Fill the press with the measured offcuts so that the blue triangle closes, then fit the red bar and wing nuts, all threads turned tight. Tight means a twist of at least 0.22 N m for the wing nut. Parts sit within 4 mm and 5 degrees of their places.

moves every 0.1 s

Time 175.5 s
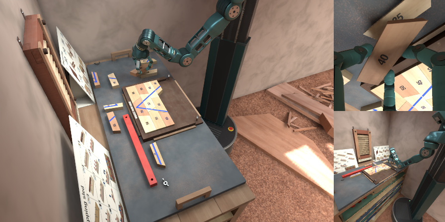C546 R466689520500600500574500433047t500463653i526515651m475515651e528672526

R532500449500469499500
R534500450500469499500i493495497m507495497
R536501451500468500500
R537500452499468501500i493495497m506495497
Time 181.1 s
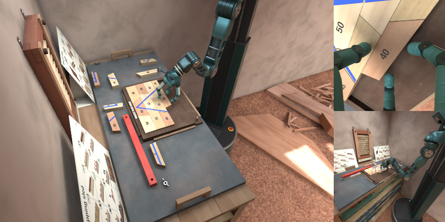C546 R501698472472595489588530536065t500459653i535520653m465520653e565690524

R499476498503504485500t500497500i503501500m497502500
R495477494501508480500
R489486488491518480500
R484497484481529483500
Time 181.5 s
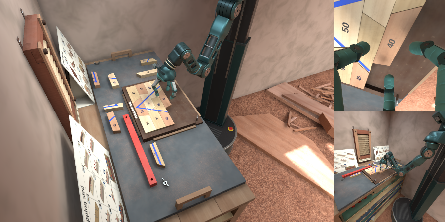C546 R499689468497599485598506517070t500457653i537522653m462522653e551682513

R480501483477536485500
R476500483476537486500
R472499484476538486500
R468499485477538487500
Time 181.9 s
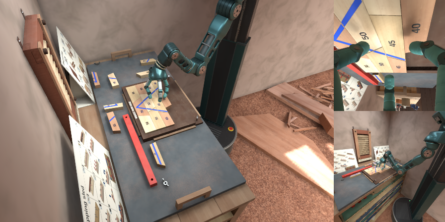C546 R488689461499588452592482466071t500457653i538522653m462522653e544679514

R464498488478539487500
R461497492478539488500
R459497498478539489500
R457496501478540490500
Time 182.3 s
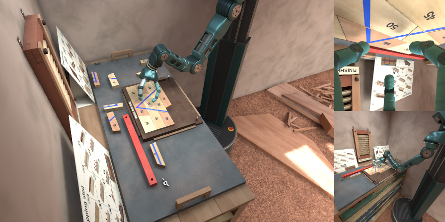C546 R471688458479570432557452433071t500457653i538522653m462522653e539676516

R455496505479540490500
R454496508479540490500
R453496513479541490500
R455496517480540491500
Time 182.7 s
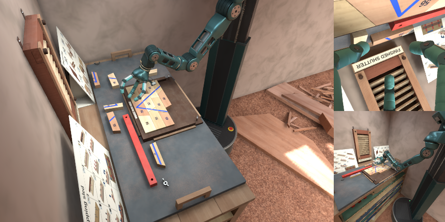C546 R450686462448554434507426433071t500457653i538522653m462522653e533673517

R456496522480541492500
R458497526479541492500
R460497529479541492500
R463498531479541492500
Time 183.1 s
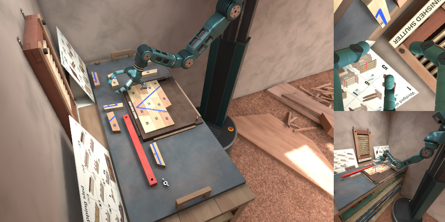C546 R435684473423546455471413461071t500457653i538522653m462522653e528669519

R467499534480541493500
R471500536480541493500
R476500536479541493500
R480500536478540493500
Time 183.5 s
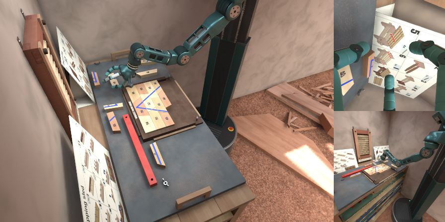C546 R422684489412546491453412511071t500457653i538522653m462522653e522664520

R484502536478540494500
R487502534478540494500
R491503532478540494500
R494503530478540494500
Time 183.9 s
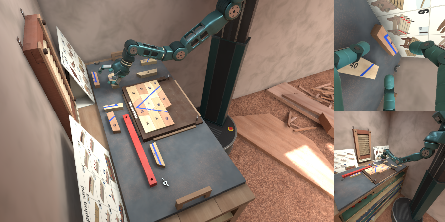C546 R416686506423558528473431567071t500457653i538522653m462522653e517659522

R497503528477540494500
R500503525476539494500
R502504521476539493500
R503503517476539493500
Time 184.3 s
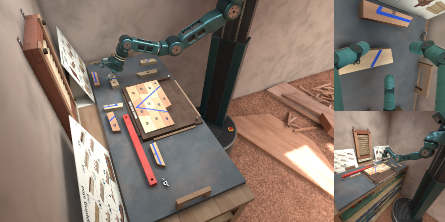C546 R417688516451576542514460590071t500457653i538522653m462522653e511652525

R503503513476538494500
R504504510475538494500
R504504506474538493500
R504504503474537492500
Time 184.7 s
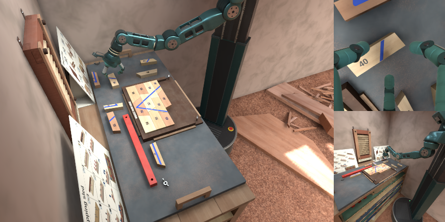C546 R420690519480593530561488579071t500457653i538522653m462522653e507645529

R504506501475536492500
R503507499476535492500
R502505498481528493500
R502504498486520494500
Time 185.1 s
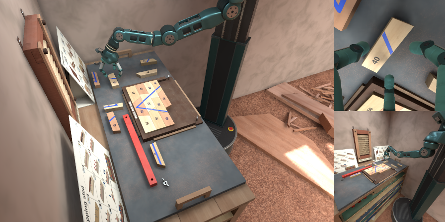C546 R421692519497600506587500549071t500457653i538522653m462522653e504641534

R501502498493510497500
R501500499
R501500499500500500500
hold
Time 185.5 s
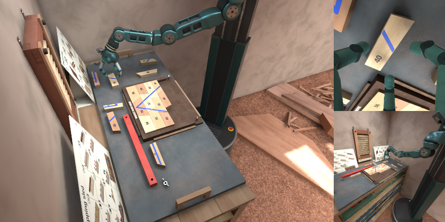C546 R422693518500600500591500541071t500457653i538522653m462522653e503640535

R500500500
R500501500
R500510500
R500520500
R500523500
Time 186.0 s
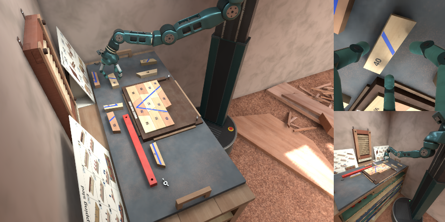C546 R422697518500600500591500541071t500457653i538522653m462522653e503640535

R500520500
R500514500500500500500
R500510500
R500504500
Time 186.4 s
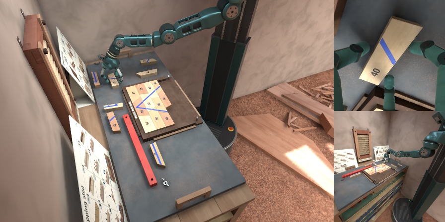C546 R421703518500600500591500541071t500457653i538522653m462522653e503639534

hold
Rt500504500i497498500m503498500
Rt500509500i492496500m507496500
Rt500513500i489494500m511494500
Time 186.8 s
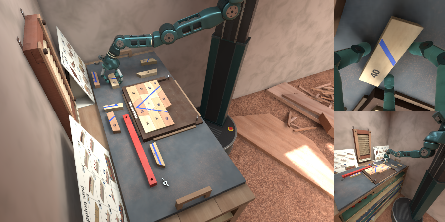C546 R422704518500600500591500541065t500460653i535520653m464521653e503639534

Rt500508500i490494500m511494500
Rt500501499i499500499m505497499
Rm506497499
Rt500509498i494496498m505497498
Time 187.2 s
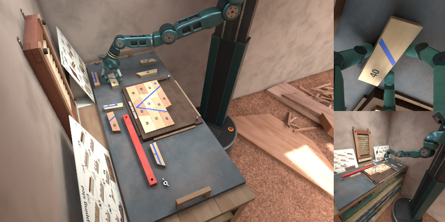C546 R422704518500600500591500541054t500463653i531518652m471517653e503639534

Rt500514497i488493497m508495497
Rt500516496i485491496m512493496
Ri487492496
R500500500i489493496m511493496
Ri491493496m509494496
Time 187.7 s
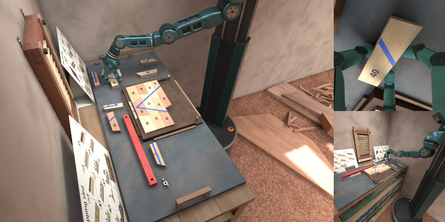C546 R422704518500600500591500541048t500464653i526515652m473515652e503639534

Ri491493496m509494496
R500497500i491493497m509493497
R500484500i489493496m511494496
R500471501502497500500
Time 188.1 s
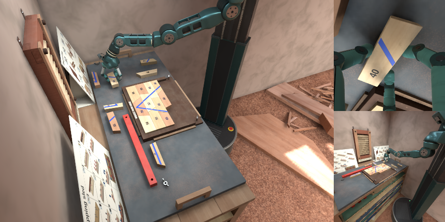C546 R421700518500600500591500541048t500464653i526515652m474515652e503640535

R503467505509485500500
R506472508516473500500
R506479510520465500500
R504485510521461499500
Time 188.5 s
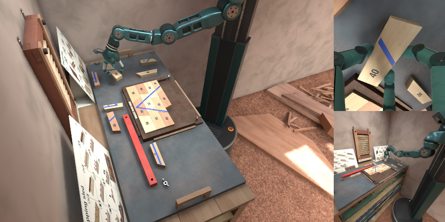C546 R423689522495597523568486572047t500464653i526515652m474515652e503639533

R501488508520459499500
R500490506519458498500
R499492504518458498500
R498494502516457498500
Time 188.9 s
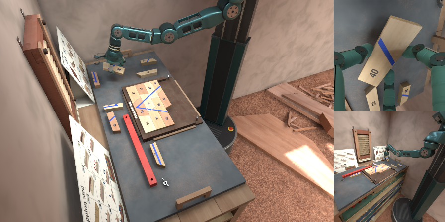C546 R423685525478589541515462591047t500464653i526515652m474515652e502636530

R496496498515457498500
R496498495514457498500
R496499492513456499500
R496500490512456499500
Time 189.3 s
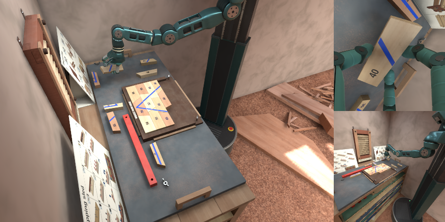C546 R420684523454582536460445574047t500464653i526515652m474515652e503637529

R497501487511456498500
R498501485510456499500
R500501483509455499500
R503502482508455499500
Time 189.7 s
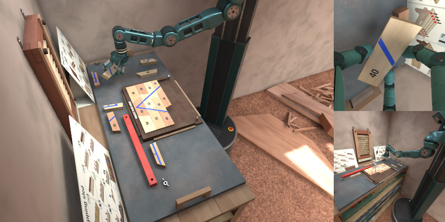C546 R419685515440579512425439527047t500464653i526515652m474515652e504639528

R505502480507455500500
R507502480507455501500
R509499480507455502500
R512498480507455503500
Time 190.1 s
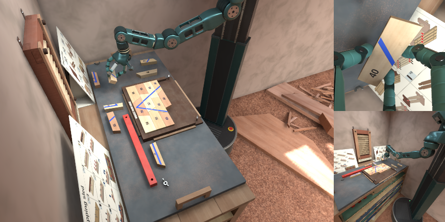C546 R422685507440578484425438477047t500464653i526515652m474515652e506643528

R515497481508455504500
R517496483508455505500
R520496485509456505500
R522497488510456505500
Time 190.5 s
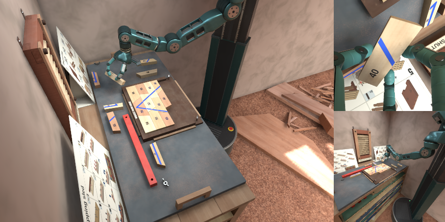C546 R430684499457579456467441426047t500464653i526515652m475515652e509649527

R524497491511456505500
R525497495512456506500
R526498498513456507500
R527499501515457507500
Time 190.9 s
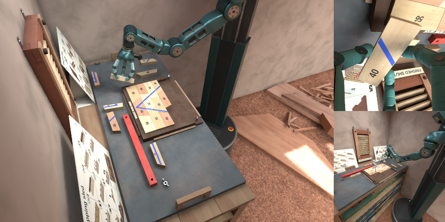C546 R441683497480585451524456413047t500464653i526515652m475515652e513655526

R526500505516458507500
R525501509517458508500
R524501513519459508500
R522501516521460509500i490493496m509494497
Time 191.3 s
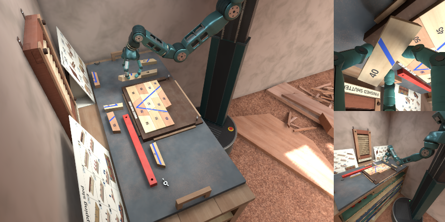C546 R452683501495595469574482435047t500464653i526515652m475515652e519662525

R518499518522463509500i490493496m509494497
R515498519522466509500i490493496m509494497
R511497516518473507500i490493496m509493496
R507498512513482504500i490493496m509493496
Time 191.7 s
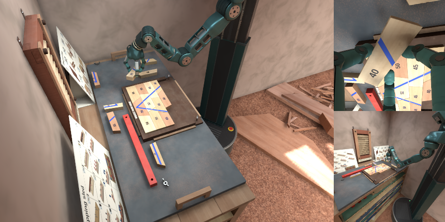C546 R457683509492600494596506472047t500464653i525515652m475515652e525669525

R504499506507491502500i490493496m509493496
R501499502i490493496m509493497
R500500500500499500500i491493496m508493497
Ri491493496m508493497
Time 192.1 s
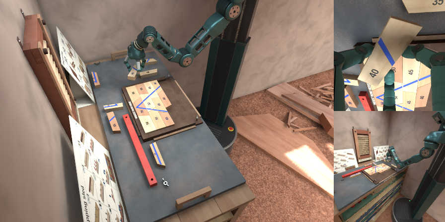C546 R458683510492600498597508478047t500464653i525515652m475515652e526670525

Ri491492496m509493496
Ri491492496m509493496 B500500501
Ri491492496m509493496 B499500511
B497500527
R501499499 B495500542
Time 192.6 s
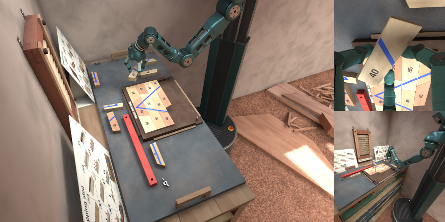C546 R460683506492600497598507481047t500464653i525515652m475515652e528670523

B494500543
B496500532
B498500515
B500500513
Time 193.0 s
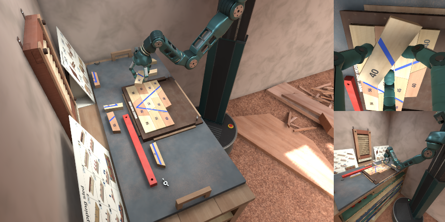C546 R467682495492600496599508490047t500464653i525515652m475515652e533670519

R498501501 B500500524
R500500499 B500500542
B500500556
B500500566
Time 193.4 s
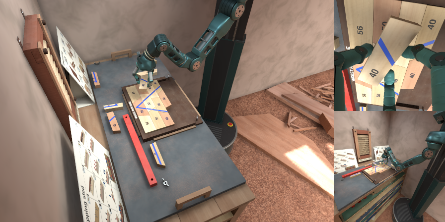C546 R475683482493600495600507501047t500463653i525515652m475515651e538670512

B500500572
R500500500 B500500572
R500500500 B500500569
B500500561
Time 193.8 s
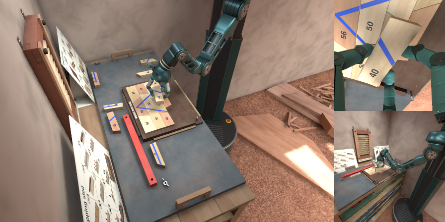C546 R495683459494600494597507521047t500463653i525515652m475515651e550670502

B500500550
B500500535
R499500501 B500500518
B503500510
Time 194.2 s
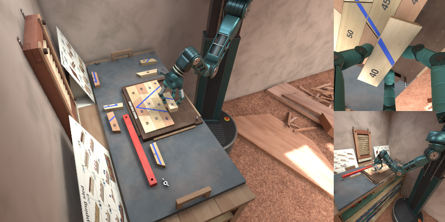C546 R508683449494600494594508532047t500463653i525515652m475515651e558670498

R498500502 B508500515
R500500500 B512500525
B510500524
hold
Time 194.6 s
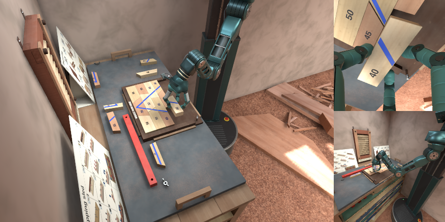C546 R514683440495600493592507537047t500463653i525515652m475515651e561670492

R499499501
hold
R498498503
hold
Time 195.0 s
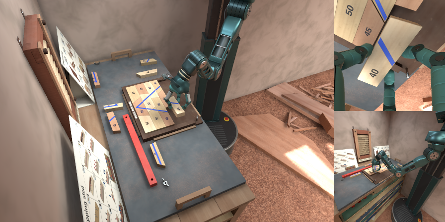C546 R514683441495600493592508538047t500463653i525515652m475515651e561670492

hold
hold
hold
hold
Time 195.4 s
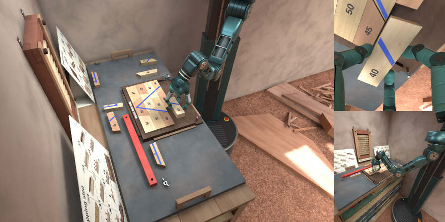C546 R514683440495600493592508538047t500463653i525515652m475515651e561670492

R502508506502500499500
R505518509504500498500
R507522512504500498500
R506520511504500499500
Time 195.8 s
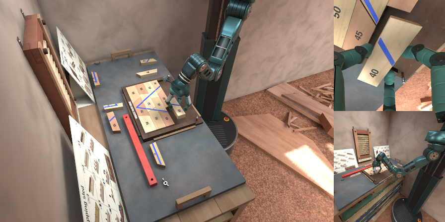C546 R516689443497600497592504538047t500463653i525515652m475515651e563673495

R504515508
R501510503501500499500
R500510500
R500512500
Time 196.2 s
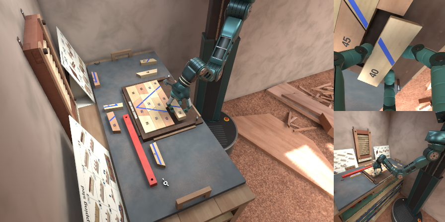C546 R517694446498600499593502538047t500463653i525515652m475515651e565675497

R500514500
R500514500
R500511500
R500507500
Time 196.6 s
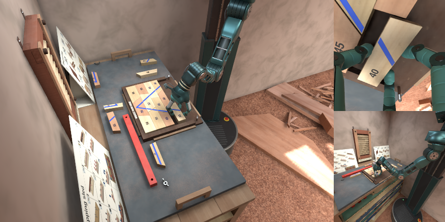C546 R517699446498600500593502538047t500463653i525515652m475515651e566677499

R500504500
hold
Rt500511497i495497498m505497498
Rt500502498i503502500m497502500
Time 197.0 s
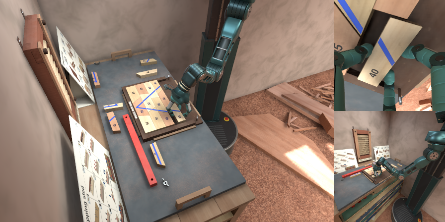C546 R517701445498600499593502538047t500463653i525515652m475515652e566678499

Rt500497499i509505501m491505501
R500500500t500496499i510506501m490506501
Ri510506501m490506501
Ri504502500m496502500
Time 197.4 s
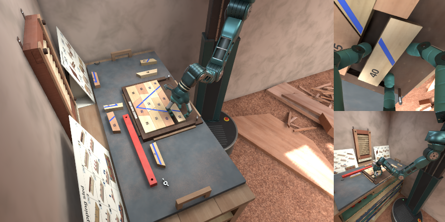C546 R517701445498600499593502538064t500459652i535520653m465520652e566678499

hold
R501500500499500501500t500501500
R501499501497500507500
R502498501494500514500
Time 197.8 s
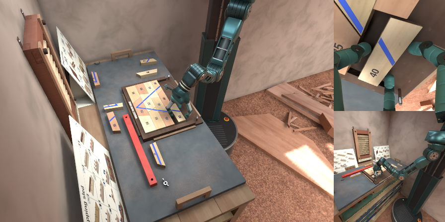C546 R517701446494600498592506538066t500459652i536521652m464521652e568679500

R503497501493500517500
R503497501493500517500
R502498501495500512500
R500500500497500506500
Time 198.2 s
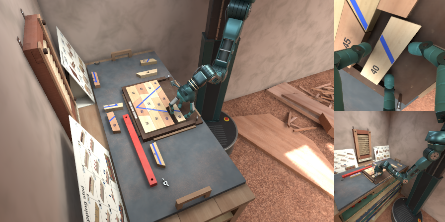C546 R517700446472595489588530536066t500460652i536521652m464521652e576685507

R496500498
R492500496
R490500495
R490500495
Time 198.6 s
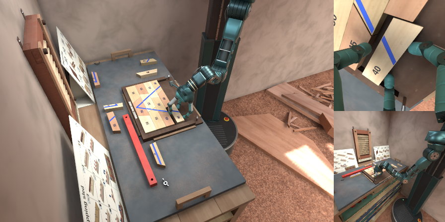C546 R515700445471595488588532536066t500460652i536521652m464521652e575685507

R491500495
R492500495
R494500497500500501500
R497500499i499500500
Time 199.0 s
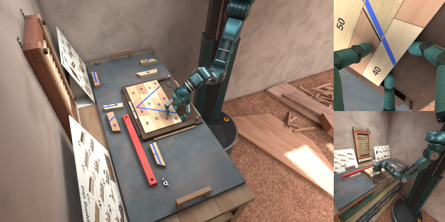C546 R511700443471595488588532536066t500460652i536521652m464521652e573683505

Rm501499500
R498500499
Ri498499500
hold
R498500500
R501498501m502499500
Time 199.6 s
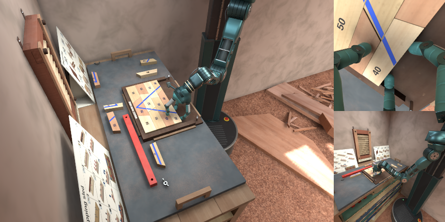C546 R511700443470595488588532536066t500460652i536521653m464521652e573683505

R504495503500500499500i497498500
R505488502502500495500
R503481502504501491500i499500500
R497476504506503486500i501501500m499500500
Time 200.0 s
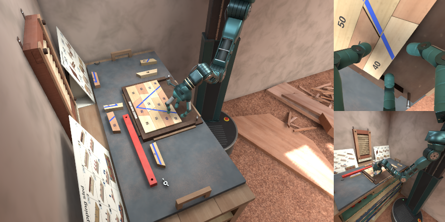C546 R513696443475596490589527536063t500460652i534520653m466520652e571681502

R489477511507506482500
R477486527505515485500
R467498543503523491500
R464504552501528495500
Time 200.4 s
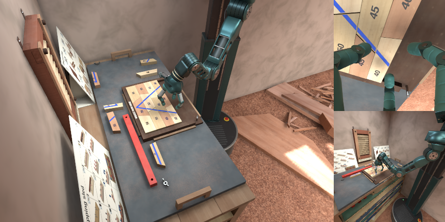C546 R505690454496600499598504518064t500460652i535520653m465520652e559673498

R465504554501529496500
R467504555501530497500
R468503556501530498500
R470503557501530498500
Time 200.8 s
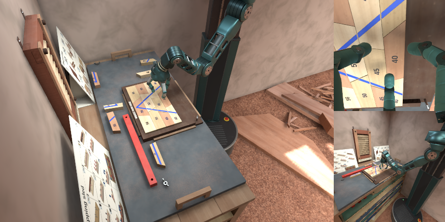C546 R491691478501600500597499475064t500460652i535520653m465520652e550673506

R472502558500529499500
R474500559500529500500
R477500559501529501500
R479500560501530501500
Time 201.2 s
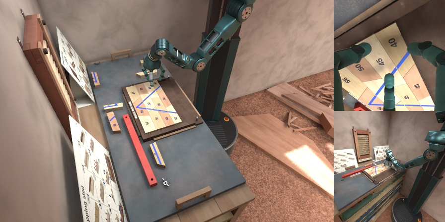C546 R481692503502600499578498437064t500460652i535520653m465520652e542671516

R482501560501529501500
R486502558501527501500
R490503554501525501500
R493502541501519501500
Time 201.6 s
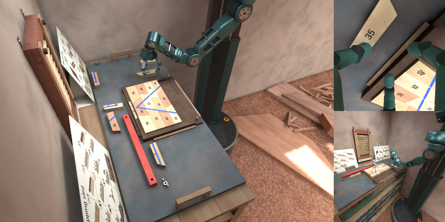C546 R475693527501600499547499412064t500460652i535520653m465520652e537670526

R496501527501512501500
R498500512501506501500
R500500503
R500500500
